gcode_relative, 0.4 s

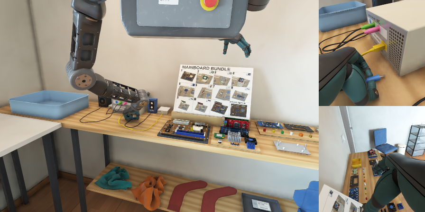R 322 -336 1234, 39 -46 -80, -72 -69 5, 96, tips 15 -12 123, 21 106 124, 4 106 125, -13 107 122. L 495 182 816, 38 -18 -91, -42 -91 0, 1, tips 18 -34 106, 18 -57 108, 6 -44 74, -10 -40 65. Camera -634 98 1257, 95 -6 -30, -6 -100 2

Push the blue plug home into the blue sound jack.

T2 G91 G1 X0.5 Y1.3 Z44.4 A-2.8 B1.2 C1.1 S0.1
T2 M100 (thumb) -0.8 0.2 0.2
T2 M100 (index) 0.0 -0.6 0.9
T2 M100 (middle) 0.1 -0.1 -3.8
T2 M100 (ring) 0.0 -0.1 -3.8
